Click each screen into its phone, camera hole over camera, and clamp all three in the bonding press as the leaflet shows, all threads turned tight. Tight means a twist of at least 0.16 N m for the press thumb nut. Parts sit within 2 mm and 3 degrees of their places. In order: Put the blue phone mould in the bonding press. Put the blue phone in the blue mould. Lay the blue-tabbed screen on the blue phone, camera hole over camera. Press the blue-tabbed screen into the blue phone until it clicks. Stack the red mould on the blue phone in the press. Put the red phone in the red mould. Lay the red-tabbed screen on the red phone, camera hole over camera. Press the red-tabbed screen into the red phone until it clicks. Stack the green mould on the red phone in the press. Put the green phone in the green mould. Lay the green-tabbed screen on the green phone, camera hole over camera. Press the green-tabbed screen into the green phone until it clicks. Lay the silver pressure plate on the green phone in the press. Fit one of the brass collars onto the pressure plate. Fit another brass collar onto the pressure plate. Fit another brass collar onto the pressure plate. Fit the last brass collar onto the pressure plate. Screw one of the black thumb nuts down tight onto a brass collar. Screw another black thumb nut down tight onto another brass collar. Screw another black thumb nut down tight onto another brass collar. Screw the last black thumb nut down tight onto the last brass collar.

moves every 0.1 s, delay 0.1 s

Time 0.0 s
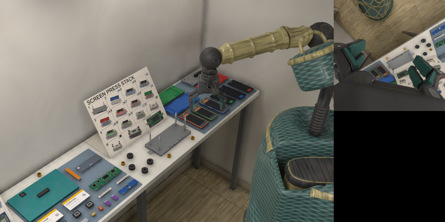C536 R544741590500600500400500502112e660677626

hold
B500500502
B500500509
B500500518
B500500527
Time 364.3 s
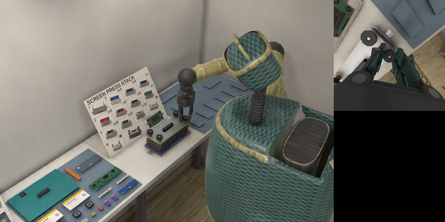C536 R527798649500600500598500478028e637735699

R500500499500500500500
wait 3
R500500499500500500510
hold
hold
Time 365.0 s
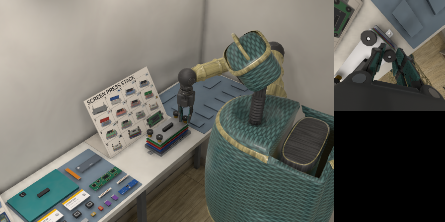C536 R527798649500600500598500478038e637735699

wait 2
R499499500
hold
R500495500
R500489500500501499531
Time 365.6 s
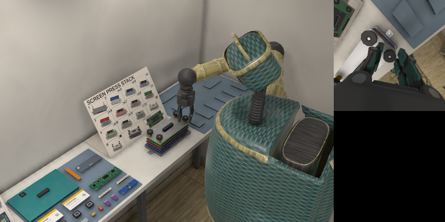C536 R527798649500600500598500478038e637735699

R501478498
R503469496
R508463492
R513461488
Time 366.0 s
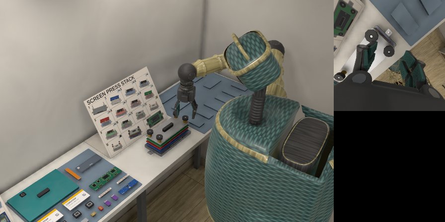C536 R528789649500600500597500477069e638733699

R514466487500500500500
R512474489
R508484493
R504492496
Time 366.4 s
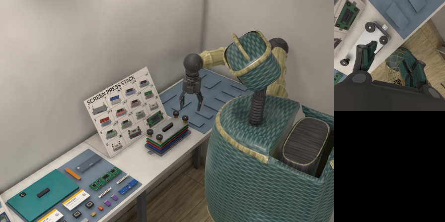C536 R534775644500600500597501477069e641729697

R501496498
hold
hold
hold
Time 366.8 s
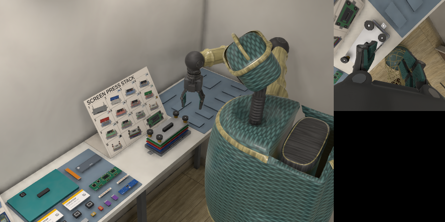C536 R535772643500600500597500477069e642728697

hold
hold
hold
hold
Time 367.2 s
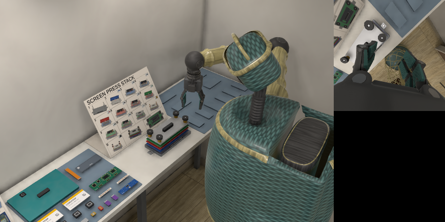C536 R535773643500600500597500477069e642728697

hold
hold
hold
hold
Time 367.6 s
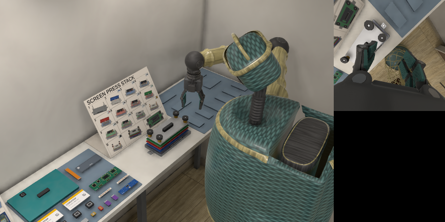C536 R535773643500600500597500477069e642728697

done
